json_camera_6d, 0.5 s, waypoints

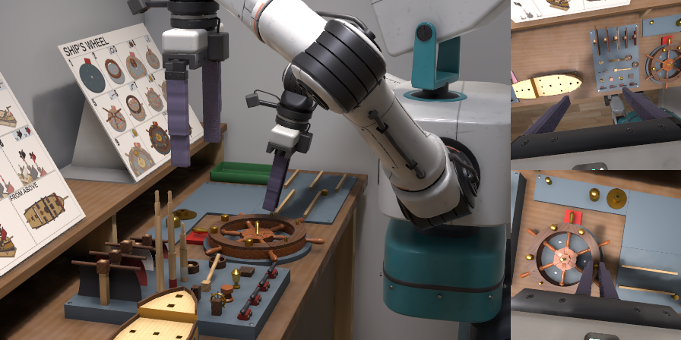R 31 65 1695, -22 92 33, 26 -27 93, 14. L -82 -35 1199, 1 96 28, 26 -27 93, 128. Base. Camera 584, -1 -96 -27
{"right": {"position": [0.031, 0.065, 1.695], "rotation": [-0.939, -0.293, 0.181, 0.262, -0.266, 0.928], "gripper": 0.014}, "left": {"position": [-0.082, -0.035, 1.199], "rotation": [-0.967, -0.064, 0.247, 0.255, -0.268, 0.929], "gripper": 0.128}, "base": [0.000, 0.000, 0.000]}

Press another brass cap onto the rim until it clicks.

{"right": {"position": [0.033, 0.073, 1.697], "rotation": [-0.939, -0.294, 0.181, 0.262, -0.266, 0.928], "gripper": 0.000}, "left": {"position": [-0.082, -0.035, 1.199], "rotation": [-0.967, -0.064, 0.247, 0.255, -0.268, 0.929], "gripper": 0.128}, "base": [0.000, 0.000, 0.000]}
